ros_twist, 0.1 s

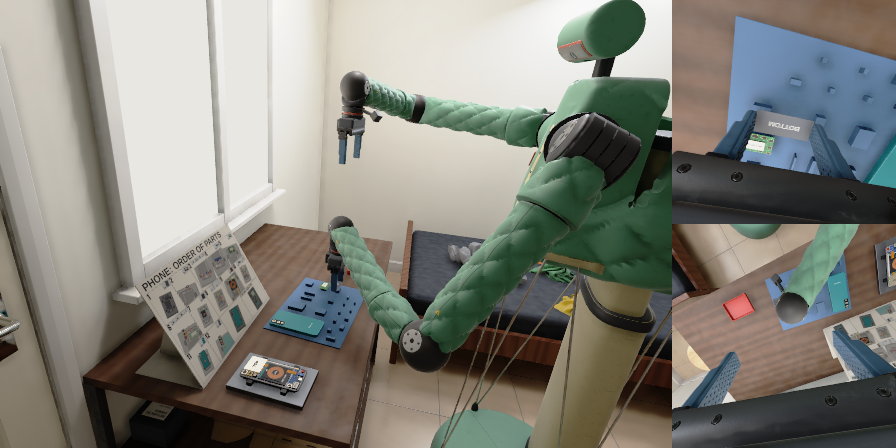R 681 81 504, 0 0 -100, 0 100 0, 110. L 685 101 57, 0 0 -100, -11 99 0, 64. Camera 262 1160 720, 36 -86 -36, -91 -41 6

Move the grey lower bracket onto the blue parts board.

right_twist: {linear: {x: 0.000, y: 0.000, z: 0.000}, angular: {x: 0.00, y: 0.00, z: 0.00}}
right_gripper: {position: 0.110}
left_twist: {linear: {x: 0.009, y: -0.066, z: -0.080}, angular: {x: 0.00, y: 0.00, z: 0.00}}
left_gripper: {position: 0.047}
